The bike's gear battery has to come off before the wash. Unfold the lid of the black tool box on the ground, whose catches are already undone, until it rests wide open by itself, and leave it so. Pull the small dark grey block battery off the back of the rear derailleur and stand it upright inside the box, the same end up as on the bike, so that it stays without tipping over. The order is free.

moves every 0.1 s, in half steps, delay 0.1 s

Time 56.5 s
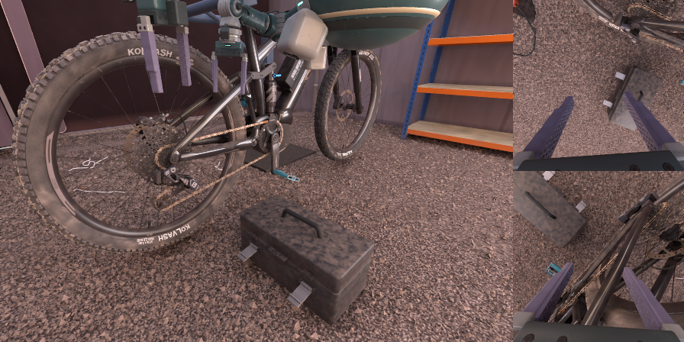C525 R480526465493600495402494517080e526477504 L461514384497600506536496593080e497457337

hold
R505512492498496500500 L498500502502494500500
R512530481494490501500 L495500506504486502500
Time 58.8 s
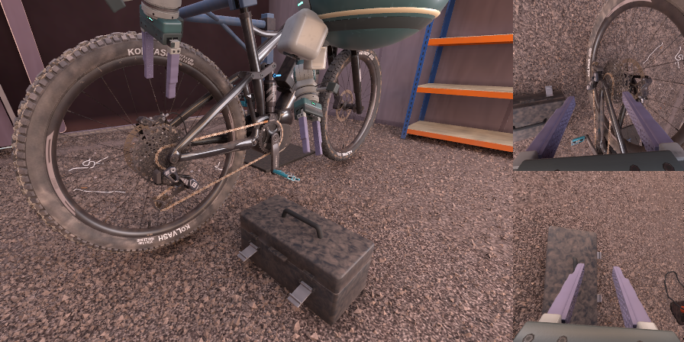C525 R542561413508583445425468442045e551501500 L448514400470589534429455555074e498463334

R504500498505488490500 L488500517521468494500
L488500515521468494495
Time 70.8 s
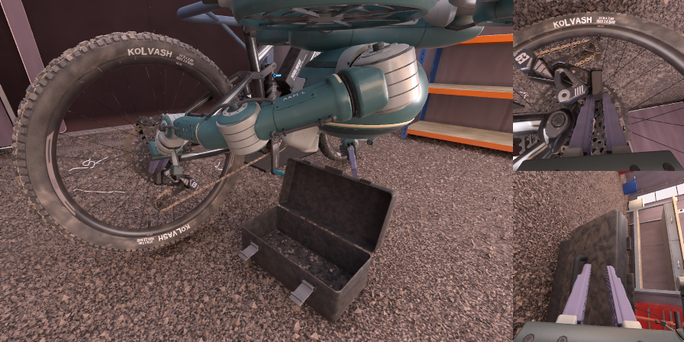C525 R592597459485539409465412469024e567530512 L423579429447569549426490434013e497530364

hold
hold
R500500504
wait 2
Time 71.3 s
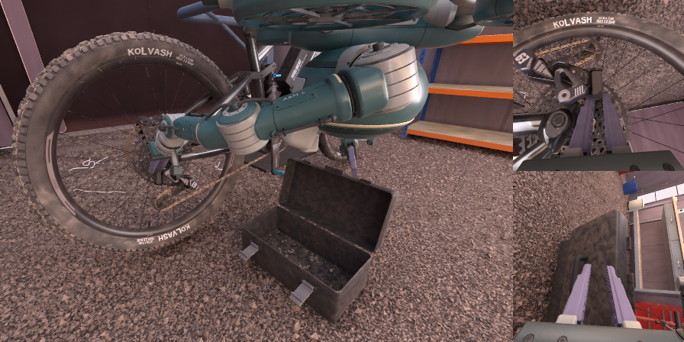C525 R592597459485539409465412469024e567530512 L423579429447569549426490434013e497530364

hold
L500502502
L500500500
L498498500
L498494498
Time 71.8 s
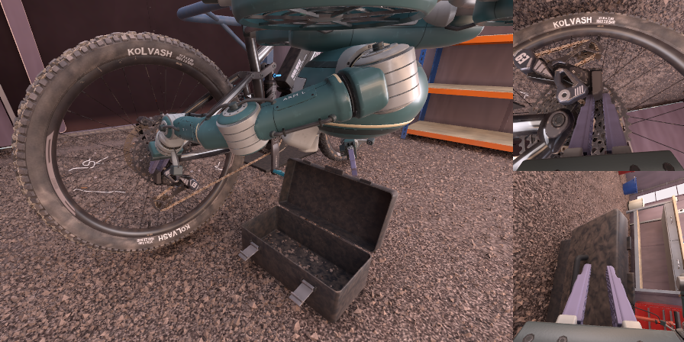C525 R592597460485539409465412468024e567530512 L423579429447569549426490434013e497530364

L498490498
L496488496
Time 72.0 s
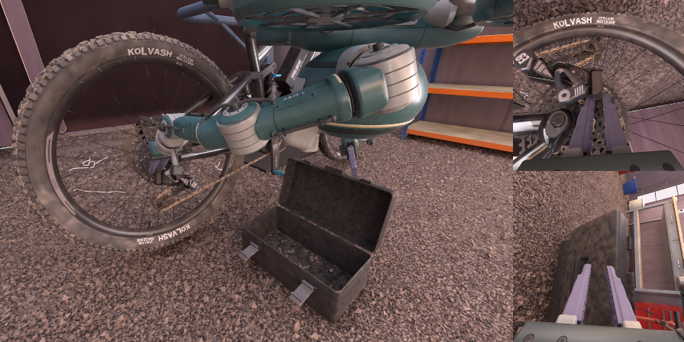C525 R592597460485539409465412468024e567530512 L423579429447570549426490434013e497529364

L496484496
L495482493
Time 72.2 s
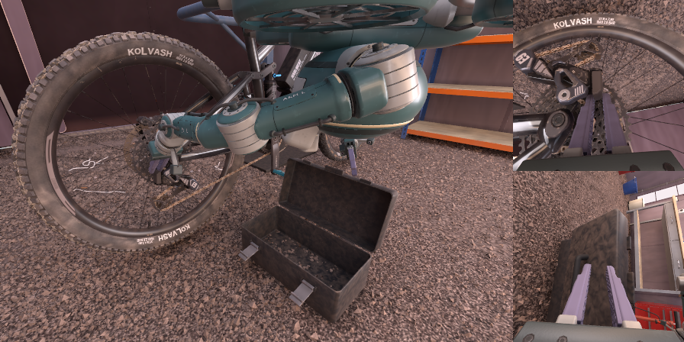C525 R592597460485539409465412468024e567530512 L423578429447570549426490434013e497529364

L497490494
L498496498
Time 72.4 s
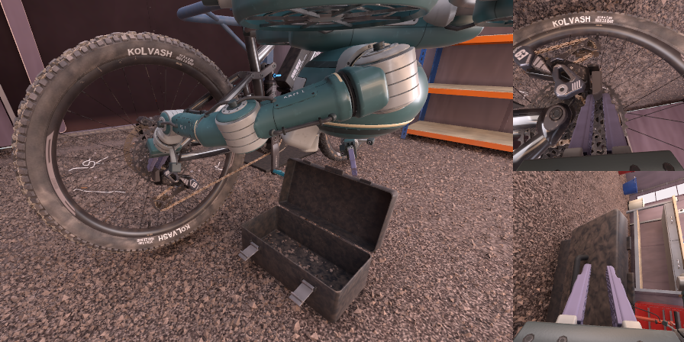C525 R592597460485539409465412468024e567530512 L423576428447570549426490434013e497528363

L500498502
hold
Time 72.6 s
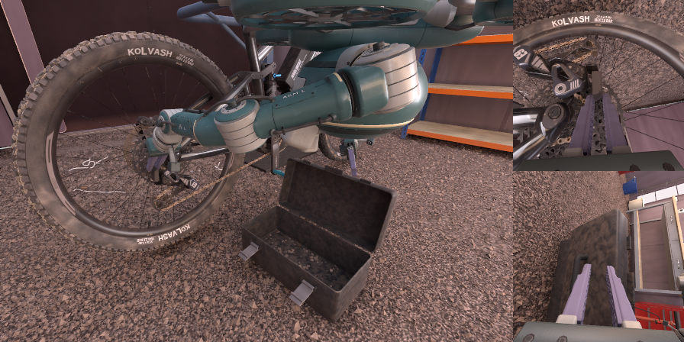C525 R592597460485539409465412468024e567530512 L423576427447570549426490434013e497528363

hold
hold
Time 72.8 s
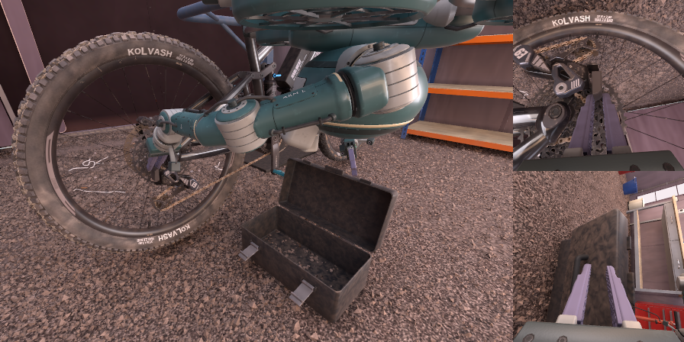C525 R592597460485539409465412468024e567530512 L423576428447570549426490434013e497528363

L503490490
L508482481
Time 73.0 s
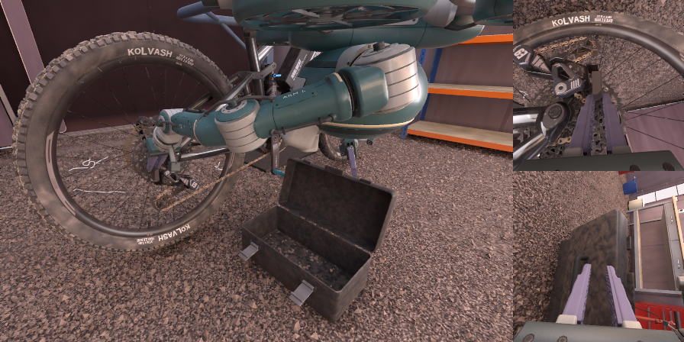C525 R592597460485539409465412468024e567530512 L423576428447570549426490434013e497528363

L528486461
L554496445
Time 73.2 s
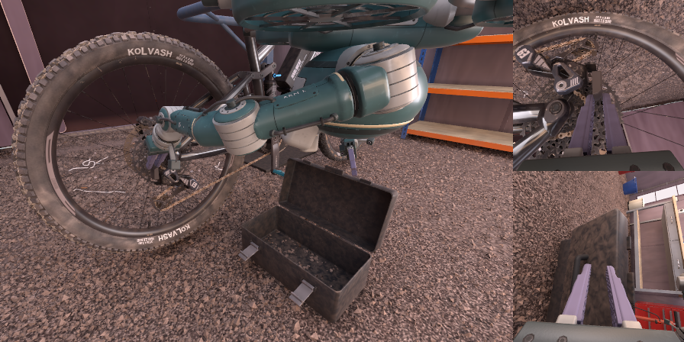C525 R592597460485539409465412468024e567530512 L424573425447569549426490434013e496528359

L574520446
L583540455498502498500
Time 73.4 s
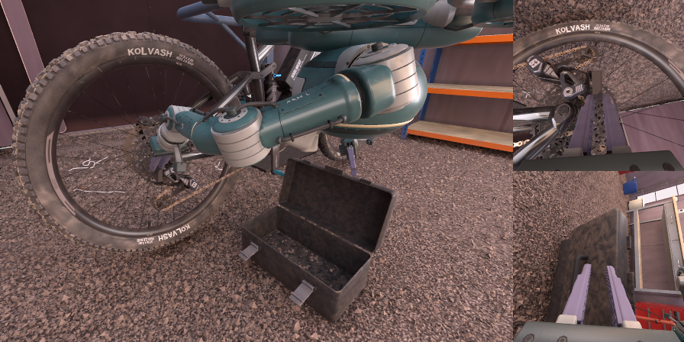C525 R591597460485539409465412468024e567530512 L430573419446569548426489434013e497529349

L588552471e533532439
L590556483498502498500e533532451
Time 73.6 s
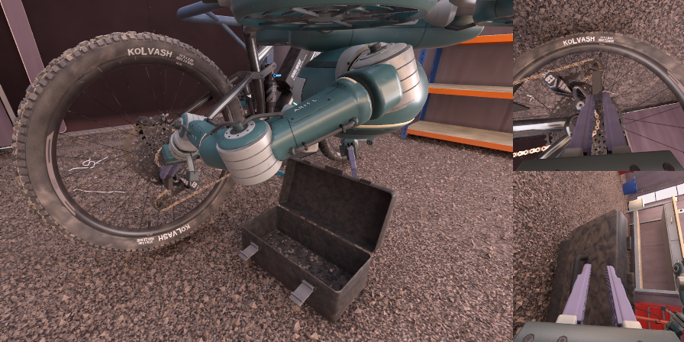C525 R592597459485539409465412469024e567530512 L439578414447570548426489434013e500533341

L594558490498504498500
L593554494
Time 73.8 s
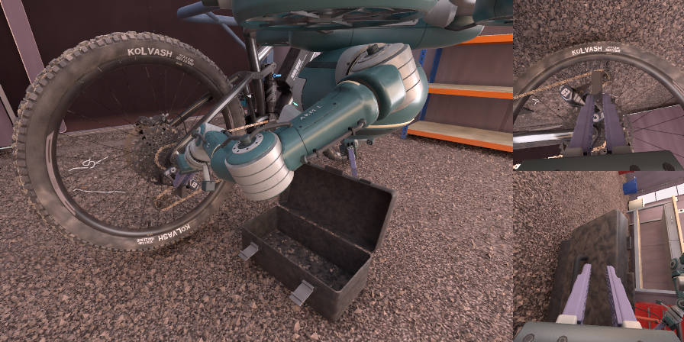C525 R592597460485539409465412468024e567530512 L449584413448570548425489435013e504536335

L593552496498504500500
L595552500498504500500
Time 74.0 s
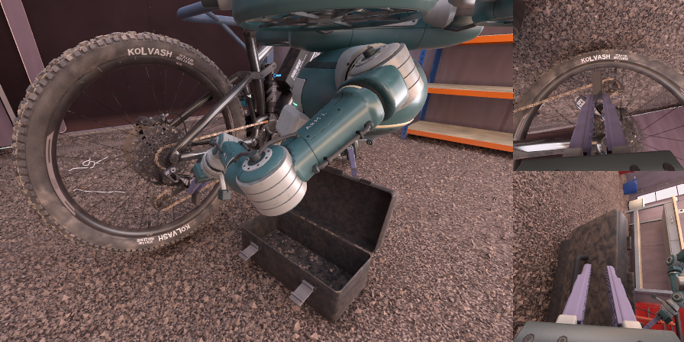C525 R592597460485539409465412468024e567530512 L458589412448571549424489436013e508540332

L596550504498506500500
L594546508498506500500
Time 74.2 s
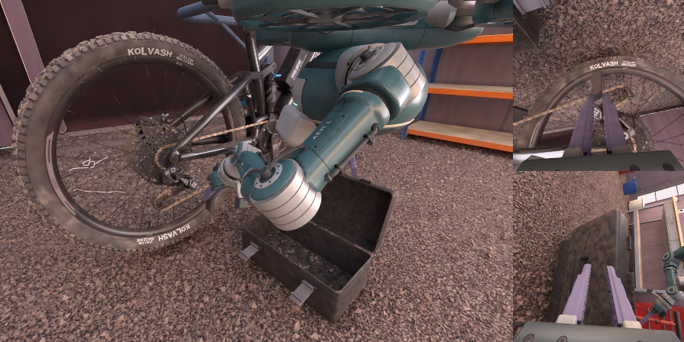C525 R592597460485539409465412468024e567530512 L469595412449571549423488437013e513545330

L594544508498506500500
L593544510498506498500e540532500
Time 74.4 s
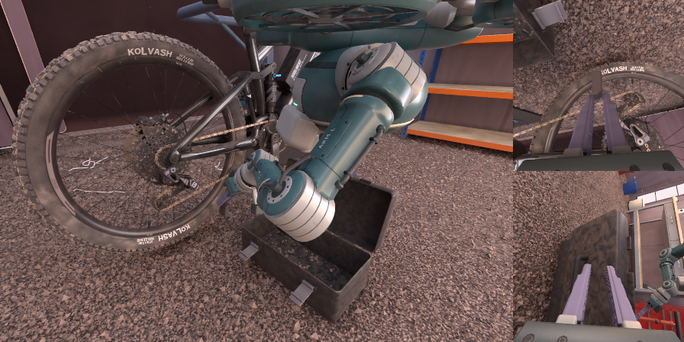C525 R592597460485539409465412468024e567530512 L478600413450571549422488439013e517549329

L597544512498508500500e542532504
L597542514498508500500e546532507
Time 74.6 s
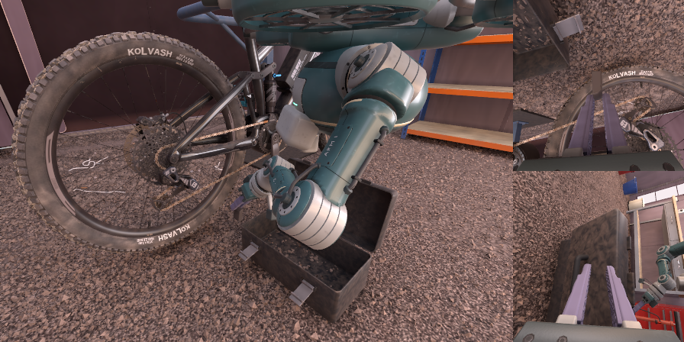C525 R592597460485539409465412468024e567530512 L488604414452572550420488441013e522553329

L597540514498508500500e549532509
L599540517498508500500e551530511
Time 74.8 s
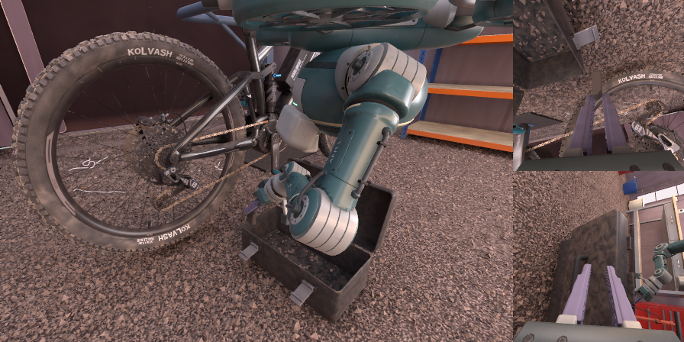C525 R592597460485539409465412468024e567530512 L499609415453572551419487443013e527556330

L597542518498510500500e551528515
L597542518498510500500e550526517
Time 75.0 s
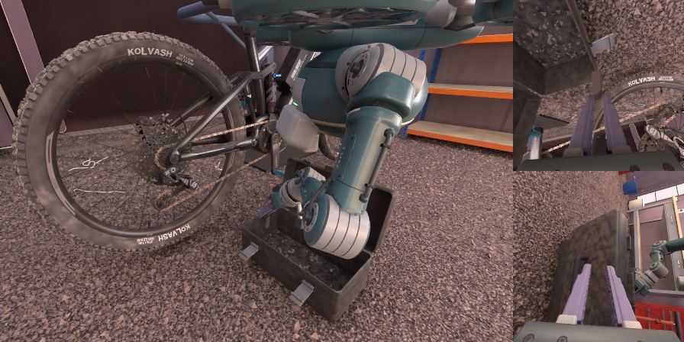C525 R592597460485539409465412468024e567530512 L509613417454572552417487446013e532560331

L595542518498512500500e548524519
L590542520498512500500e546520521
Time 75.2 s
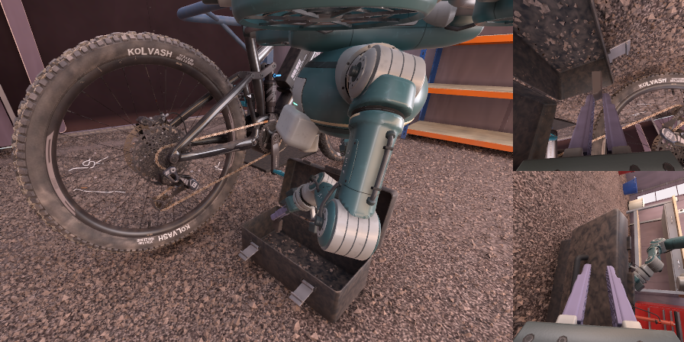C525 R592597460485539409465412468024e567530512 L519617419456573553415486449013e538562333

L573540516498512500500e534514520
L551532511498510500500e521508514
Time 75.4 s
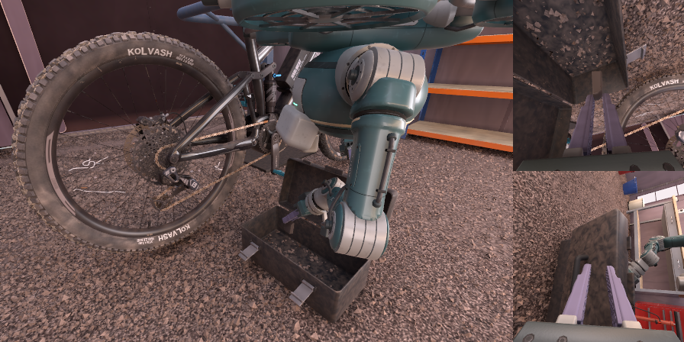C525 R592597460485539409465412468024e567530512 L529622421458573554413486453013e543565335

L526520505500506500500
hold
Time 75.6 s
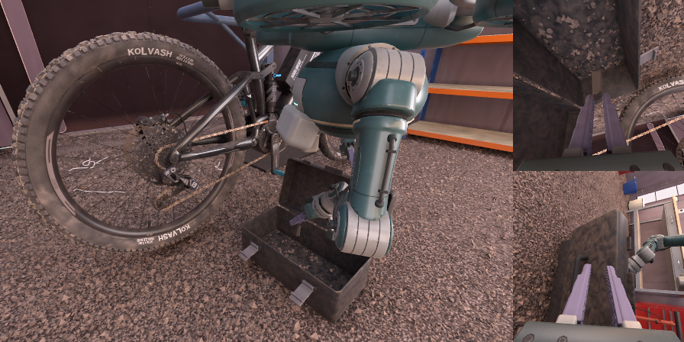C525 R592597460485539409465412468024e567530512 L533625422460573555412485455013e545566336

L500500500500502500500
hold
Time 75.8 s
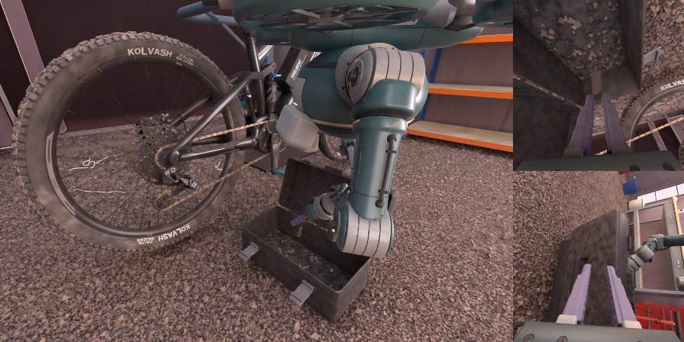C525 R592597460485539409465412468024e567530512 L533625422460573556411486456013e546566337

L500500500
L500504500
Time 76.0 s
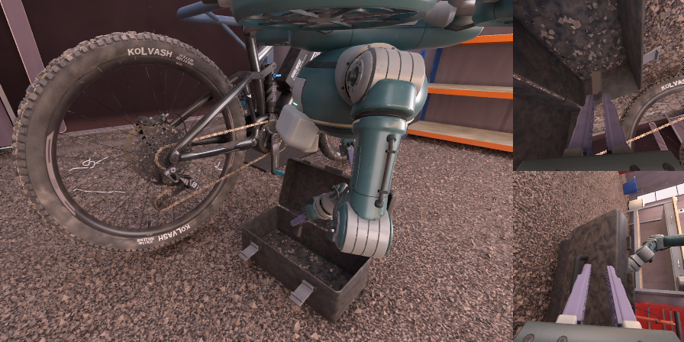C525 R592597460485539409465412468024e567530512 L533625422461573556411485456013e546566337

L498526500
L498552500
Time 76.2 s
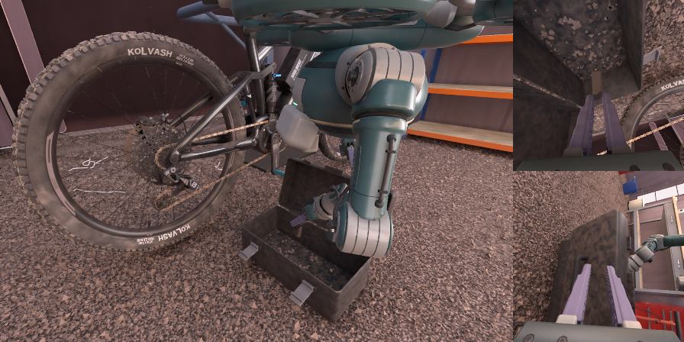C525 R592597460485539409465412468024e567530512 L533626422461573556411485456013e546566337

L500580500
L500598500500498500500e515514544
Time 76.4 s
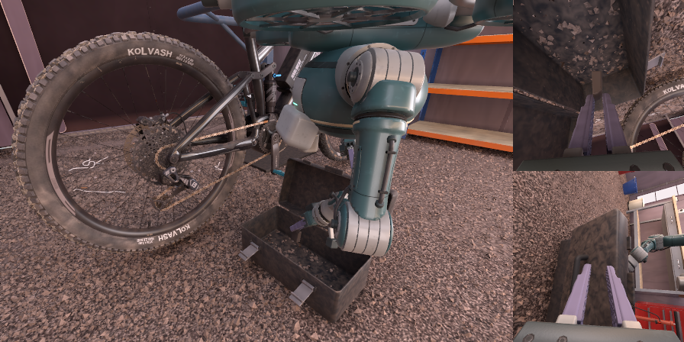C525 R592597460485539409465412468024e567530512 L533633422460573556411485456013e547566338

L502600500
L500596500
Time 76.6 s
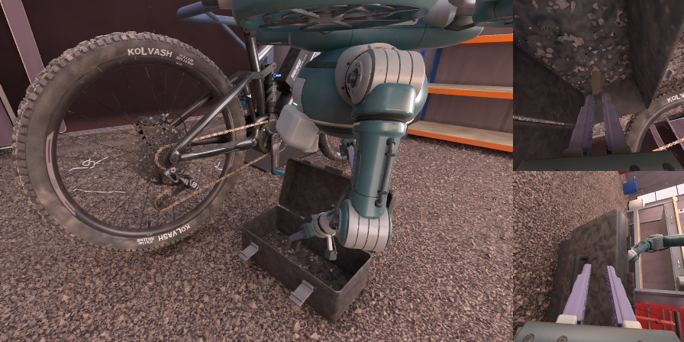C525 R592597460485539409465412468024e567530512 L533643422460572556412485456013e548568342

L502582498
L500562496
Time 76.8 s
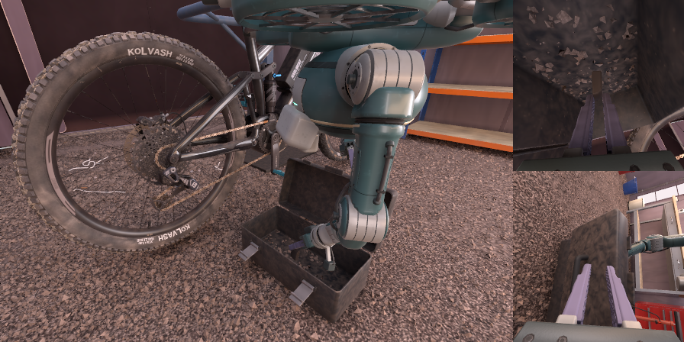C525 R592597460485539409465412468024e567530512 L533653423460572556412485456013e551569349

L501542494
L498524496
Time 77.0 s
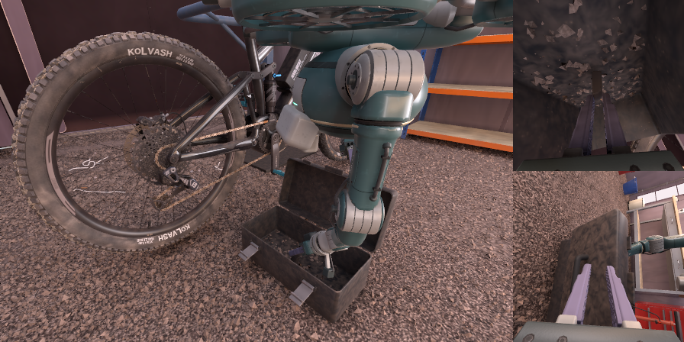C525 R592597460485539409465412468024e567530512 L533658423460572556412485456013e552570356

L498512498
hold
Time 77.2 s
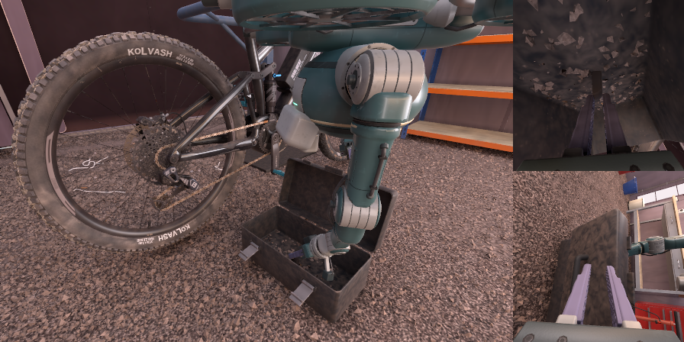C525 R592597460485539409465412468024e567530512 L533660422460573556412485456013e552570359

hold
L500504498498502500517
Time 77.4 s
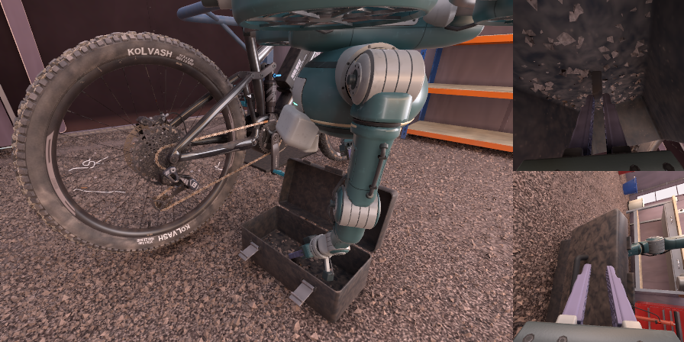C525 R592597460485539409465412469024e567530512 L533660422460572556412485456013e552570360

hold
hold
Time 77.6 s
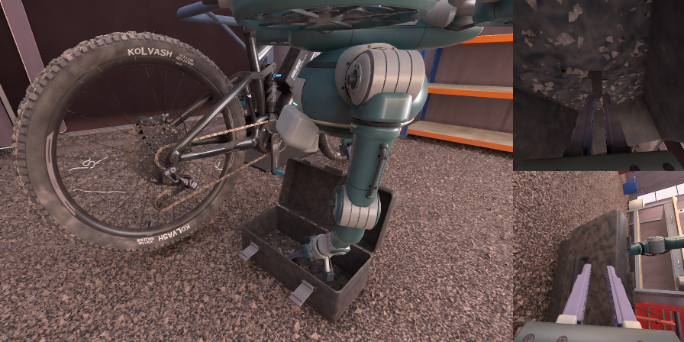C525 R592597460485539409465412468024e567530512 L533660422460572556411485456013e552570360

hold
hold
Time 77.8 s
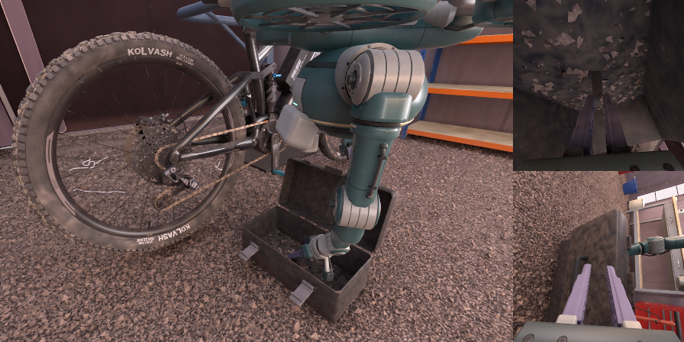C525 R592597460485539409465412468024e567530512 L533660422460572556411485457015e552570360

hold
hold
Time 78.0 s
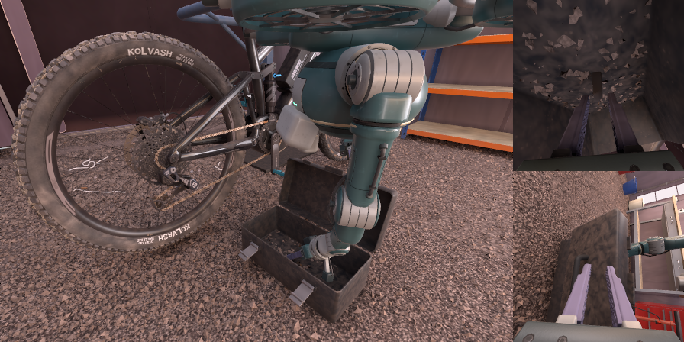C525 R592597460485539409465412468024e567530512 L533661422460573556411485457030e552570360

L500494498
L504484496
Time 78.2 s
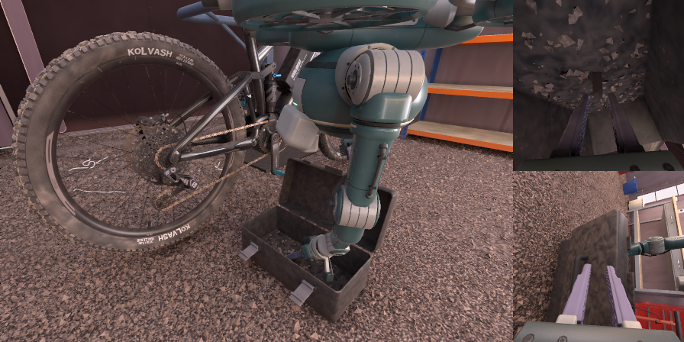C525 R592597460485539409465412468024e567530512 L533661422460573556411485457030e552570360

L507466491
L510450483
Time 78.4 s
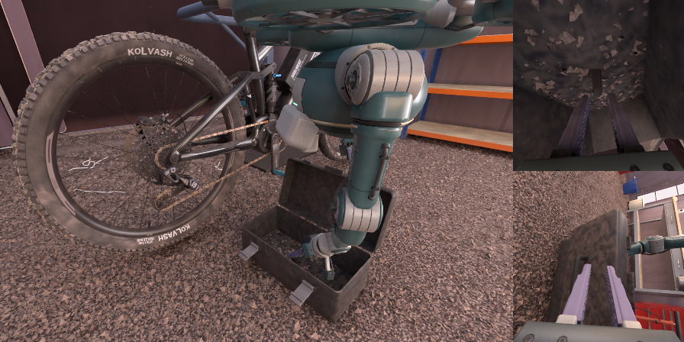C525 R592597460485539409465412468024e567530512 L534659422460573556411485456030e552570357

L515432473e501490418
L524420466e499482415
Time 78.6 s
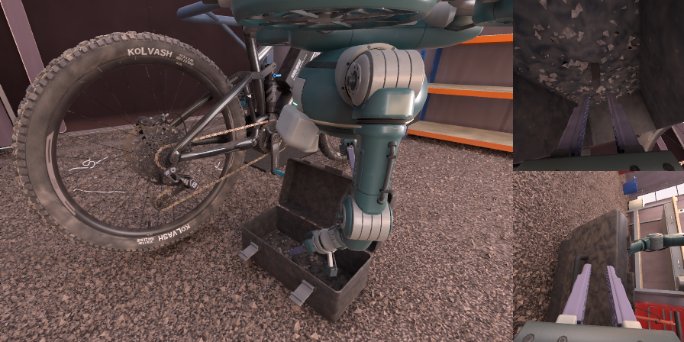C525 R592597460485539409465412468024e567530512 L535653420460573556411485456030e553569350

L528412461e503476416
L531408459e506472422
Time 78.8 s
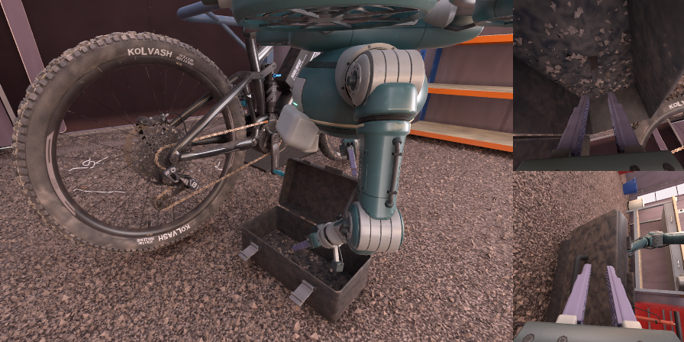C525 R592597460485539409465412469024e567530512 L538644416461573556411485457030e553568341

L531408459e508468428
L529410459e511466437
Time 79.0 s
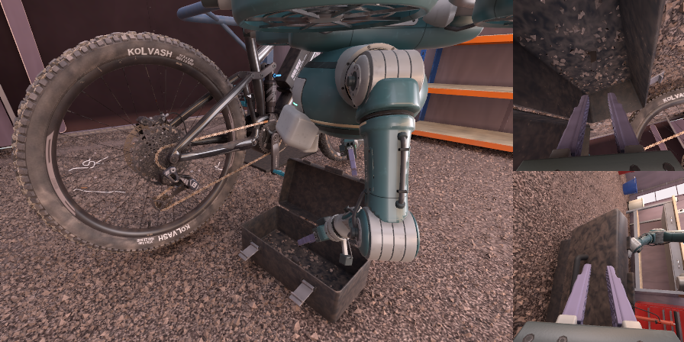C525 R592597460485539409465412469024e567530512 L541634412461573556411485457030e553565332

L524420464e512468447
L519438472e510474463
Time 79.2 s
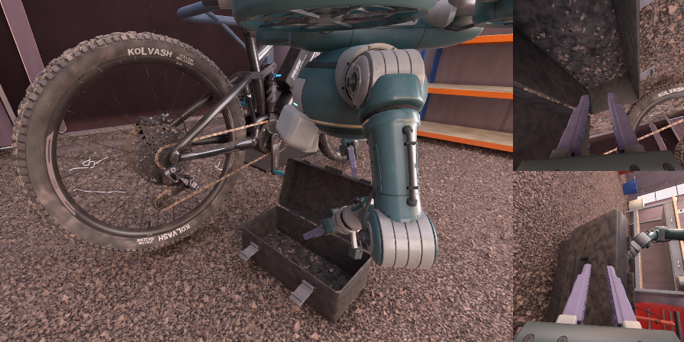C525 R592597460485539409465412469024e567530512 L544625407461573556411485457030e554561326

L512462485
L505484494
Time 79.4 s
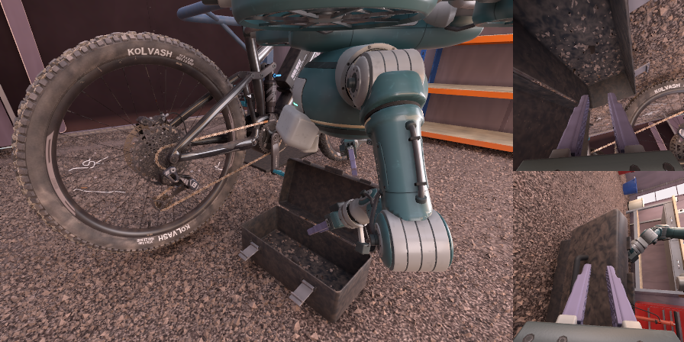C525 R592597460485539409465412469024e567530512 L546619405461573556411485457030e555558321

L500496500500498500500
hold
